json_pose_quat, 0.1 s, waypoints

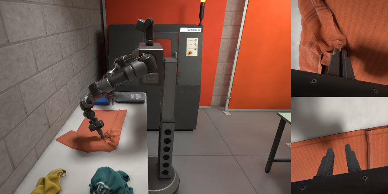R 424 -288 82, 1 0 -100, -100 2 -1, 24. L 426 209 38, -42 1 -91, 91 -2 -42, 4. Base. Camera 108 1546 934, -2 -92 -39, -100 2 1
{"right": {"position": [0.424, -0.288, 0.082], "rotation": [0.004, -0.701, 0.713, -0.001], "gripper": 0.024}, "left": {"position": [0.426, 0.209, 0.038], "rotation": [0.153, -0.698, -0.684, 0.150], "gripper": 0.004}, "base": [0.000, 0.000, 0.000]}

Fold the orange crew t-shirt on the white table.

{"right": {"rotation": [-0.001, -0.701, 0.713, 0.004]}, "left": {"position": [0.433, 0.209, 0.032], "rotation": [0.144, -0.696, -0.689, 0.139], "gripper": 0.001}}
